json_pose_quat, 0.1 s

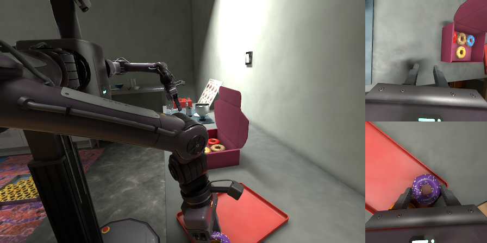R 410 -447 29, 22 -15 -96, -48 -87 3, 70. L 471 309 168, 28 -40 -87, -7 -92 39, 35. Base. Camera 306 -732 431, 16 94 -31, 98 -19 -6
{"right": {"position": [0.410, -0.447, 0.029], "rotation": [0.047, 0.960, -0.246, 0.125], "gripper": 0.070}, "left": {"position": [0.471, 0.309, 0.168], "rotation": [0.204, 0.968, -0.007, 0.147], "gripper": 0.035}, "base": [0.000, 0.000, 0.000]}

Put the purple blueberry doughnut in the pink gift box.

{"right": {"position": [0.411, -0.444, 0.022], "rotation": [0.031, 0.960, -0.247, 0.127], "gripper": 0.068}, "left": {"position": [0.472, 0.309, 0.168]}}
